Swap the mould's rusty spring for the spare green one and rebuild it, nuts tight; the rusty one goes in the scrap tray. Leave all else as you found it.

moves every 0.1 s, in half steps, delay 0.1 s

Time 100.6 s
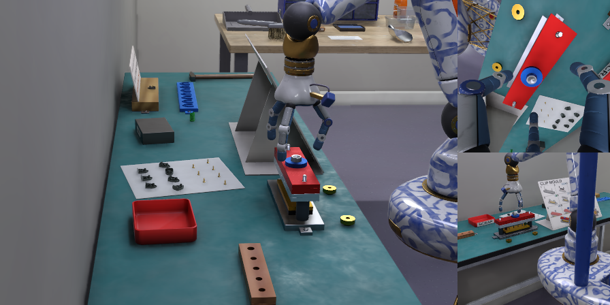C520 R532625602500600500401500489113t500453647i563537647m437537646e598541644

R501554498
R501564498e473514509
R500556500e475514510
R500540500
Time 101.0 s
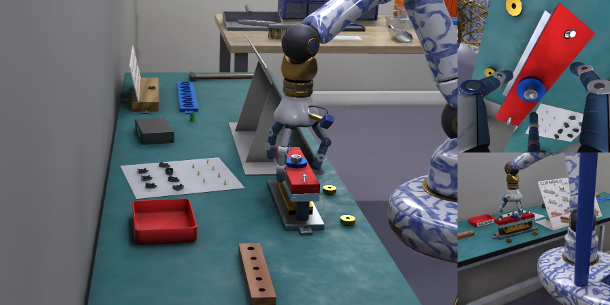C520 R532637601500600500401501489113t500453647i563537647m437537646e593543646

R500520500
hold
hold
hold
Rt500511500i485491501m516491501
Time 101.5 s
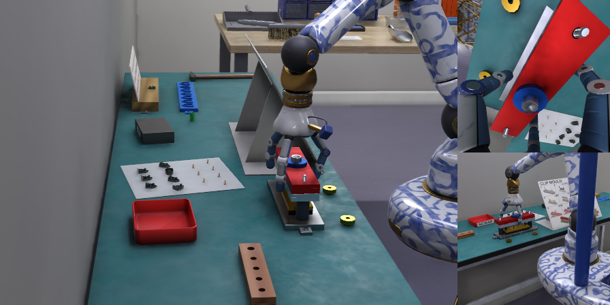C520 R532640601500600500401500489113t500453647i563537647m437537646e592544646

Rt500517500i479488502m522487502
Ri480488501m521488501
Rt500515498i483490498m515491499
Rt500524493i482487497m518487496
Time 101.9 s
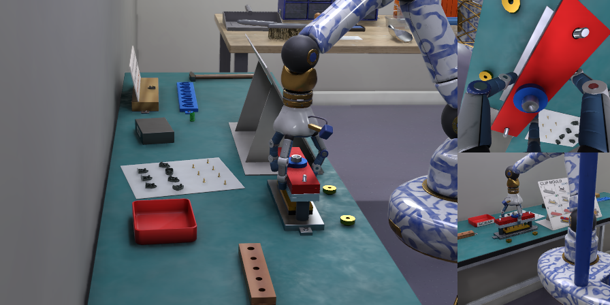C520 R532640601500600500401500489079t500461648i544529648m456528648e592544646

Rt500533487i481483495m518483495
Rt500538483i481478494m518479494
Rt500542480i483472493m517473493
Rt500542478i484467491m517468491
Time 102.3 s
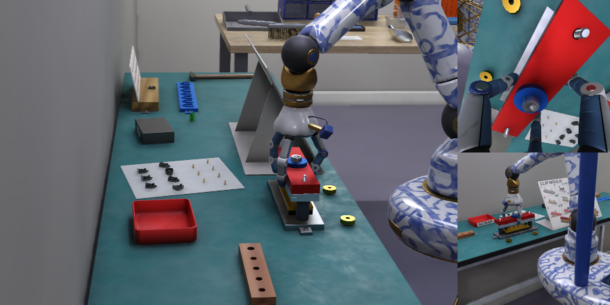C520 R532640601500600500401500489070t500463647i537528646m463527646e592544646

Ri484466491m516466491
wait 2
R500498500
hold
R500494500
R500490500
R500490500
R502490501
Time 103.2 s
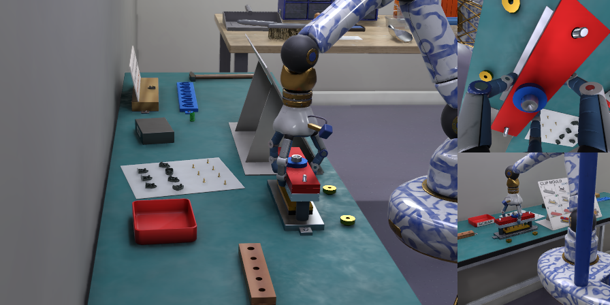C520 R532639601500600500401500489070t500462647i537527647m463527646e592544646

hold
R500492500
hold
hold
R502492501501502498500
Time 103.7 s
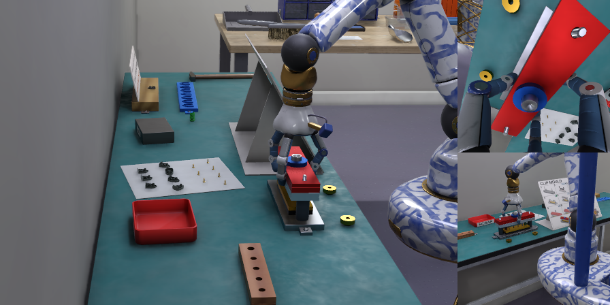C520 R532639601500600500401500489069t500462647i536527647m463527646e592543646

R502488501
R502480501501500498500
R502472501
R500468500
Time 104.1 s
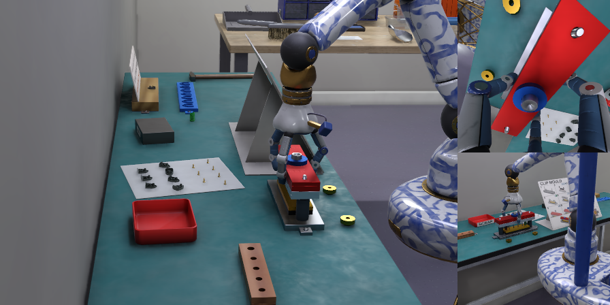C520 R532636601501600500401501490069t500462647i536527647m463527646e593543646

R500462500
R502448501
R501446502
R502456501
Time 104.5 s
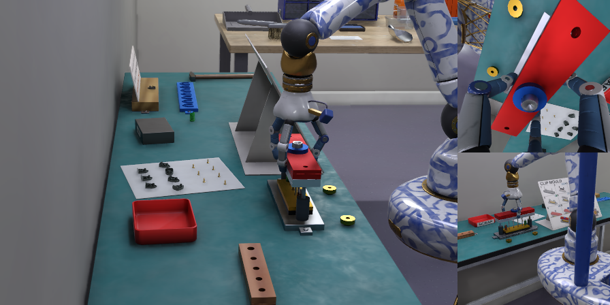C520 R532629601501600500401501490069t500462647i536527647m463527646e596541645

R500468500
R500480500
hold
hold
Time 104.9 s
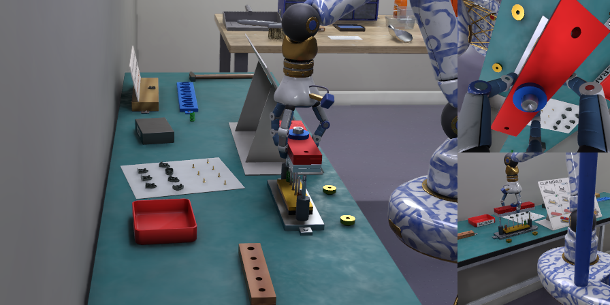C520 R532624602501600500401501490069t500462647i536527647m463527646e598541644

R503488490
R504482476
R506484454e481508493
R508490434
